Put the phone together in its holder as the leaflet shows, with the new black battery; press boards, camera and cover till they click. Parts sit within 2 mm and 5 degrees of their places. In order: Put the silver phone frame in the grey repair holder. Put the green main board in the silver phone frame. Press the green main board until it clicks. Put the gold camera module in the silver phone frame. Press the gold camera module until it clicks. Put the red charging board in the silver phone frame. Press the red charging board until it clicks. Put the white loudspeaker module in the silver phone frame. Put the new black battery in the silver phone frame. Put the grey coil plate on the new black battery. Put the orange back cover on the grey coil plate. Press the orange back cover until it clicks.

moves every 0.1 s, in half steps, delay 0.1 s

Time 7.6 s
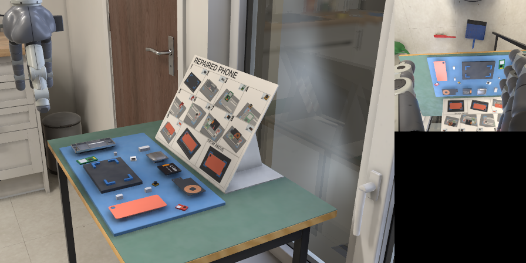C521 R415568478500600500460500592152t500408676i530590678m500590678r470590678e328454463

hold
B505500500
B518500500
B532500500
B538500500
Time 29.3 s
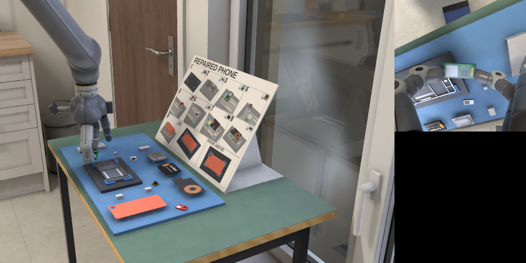C521 R426630535500600501486499599045t500463658i530611668m500532660r470611667e373484505

R517496486502420501500
R517498483501420498500
R516500484501418498500
R516500484502418501500
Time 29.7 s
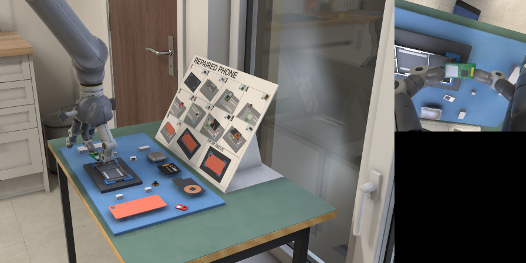C521 R430630532500600501430499572045t500463658i530611668m500532660r470611667e379484495

R517502483502418501500e522510467
R518502484500418500500e520512470
R516502487500420500500e522512467
R516504484500426500500e521512468
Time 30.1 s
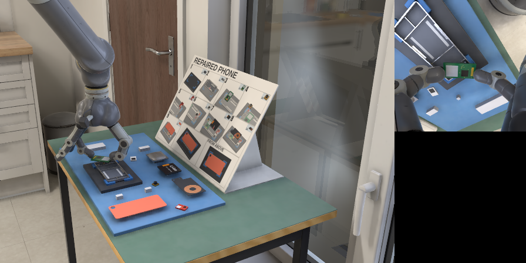C521 R434630528499600501401498515045t500463658i530611668m500532660r470611667e384487487

R514506486500434500500e522516464
R510506490500448500500e524520455
R509504492502460501500e524520455
R505504494502474501500e518516468
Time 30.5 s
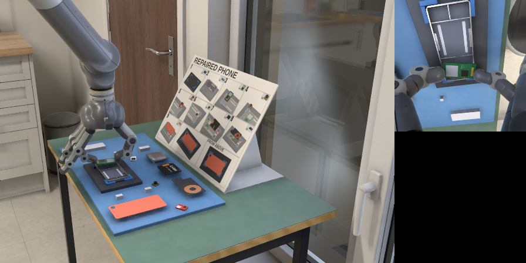C521 R437631526498600500406498465045t500463658i530611668m500532660r470611667e389490479

R503504497500486500500e511510481
hold
hold
R500500500501500498500
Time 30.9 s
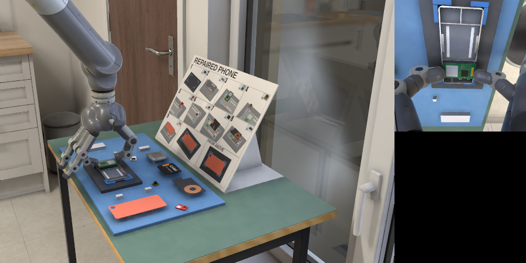C521 R438632525498600500412498453045t500463658i530611668m500532660r470611667e392493474

hold
R500498500500500500500
hold
hold
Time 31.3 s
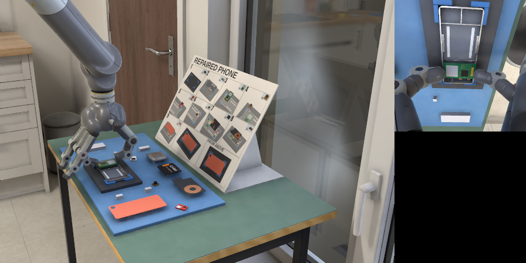C521 R438632525498600500412499453045t500463658i530611668m500532660r470611667e392492474

R500504500
R502508501497498500500e507510498
R502508501e509512492
Re506508489
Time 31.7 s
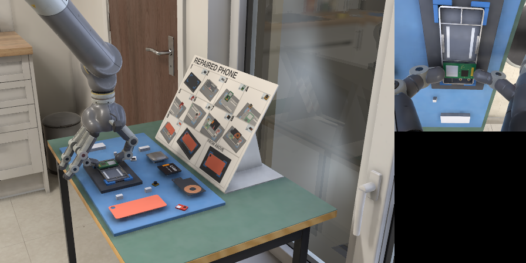C521 R438632525498600500412498453045t500463658i530611668m500532660r470611667e392493474

R498502499
hold
hold
Rt500501500i500503498m500498499
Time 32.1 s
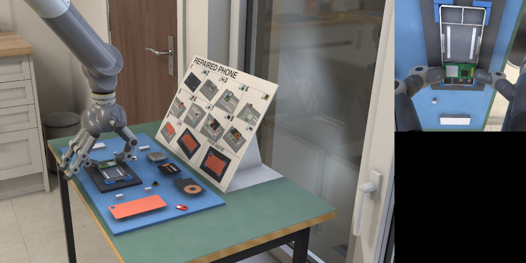C521 R438633525498600499412498452045t500464658i530611668m500532660r470611667e393495472

Rt500500501i500501500m500499500
R500498500t500499502m500501500
R500494500
R509494505i500498501
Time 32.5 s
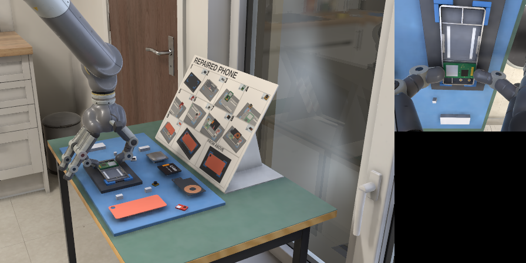C521 R438633525498600499412498452045t500463659i530612668m500532660r470611667e393494472

R525496513t500500499i500504497m500503500r500504497
R534498518t500501498i500509493r500509494
R531500516i500511491m500502500r500510493
R518502510i500509493r500509493
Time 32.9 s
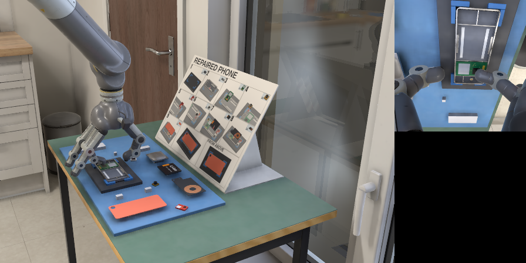C521 R443632528498600499412497452048t500463659i530616664m500534660r470617663e394497473

Ri500506495
Rr500503497
Ri500501499r500502498
hold
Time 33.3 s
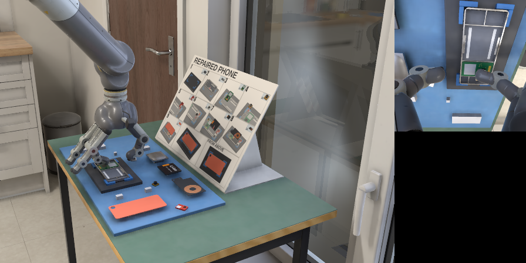C521 R445632528498600499412498452048t500464658i530623659m500535660r470623658e395499474

R500504500i500502498
R500510500
R500512500i500503497
R500512500
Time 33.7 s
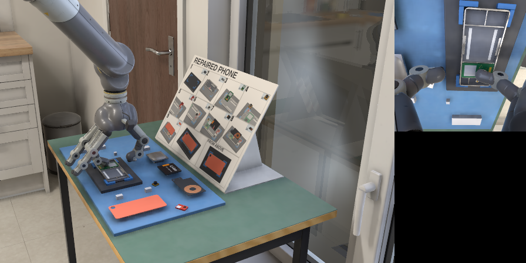C521 R445634528498600499412498452048t500464658i530622659m500535660r470624657e396499475

R502512501
R503512500
R501514498
R500514500m500500503
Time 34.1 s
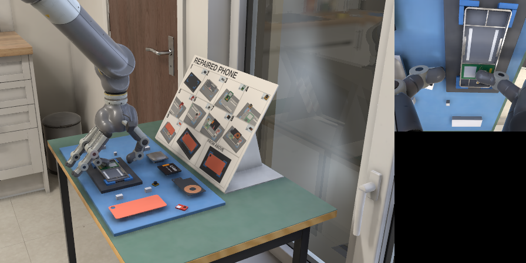C521 R445634528497600499412497452048t500464658i530622659m500535658r470624657e396500475

hold
Rm500501505
hold
Rm500501506
hold
R503514500m500502506
Rm500502506
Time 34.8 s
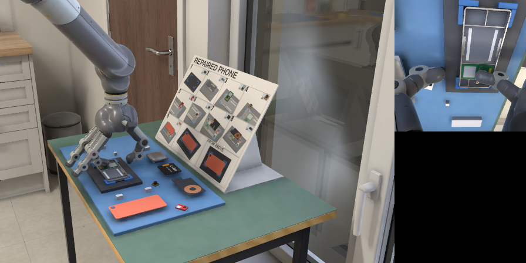C521 R445634528497600499412497452047t500464658i530622659m500534658r470624657e396501475

R501516498
Rm500502506
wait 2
R503514500t500507500i500503498m500493503
R503508500t500511500m500489501
R503504500m500488501
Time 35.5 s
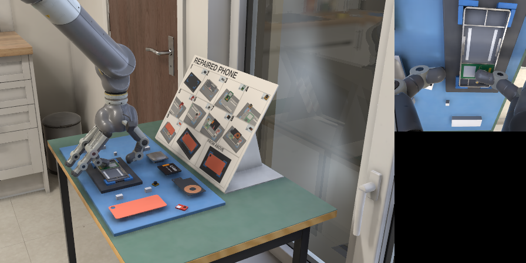C521 R445634528497600498412496452044t500466658i530623658m500533659r470624657e396501475

R504500501t500512500m500488500
R502494501t500509500m500489501
R500488500501502498500t500508500m500496500
R504484495501512498500t500506500m500495500
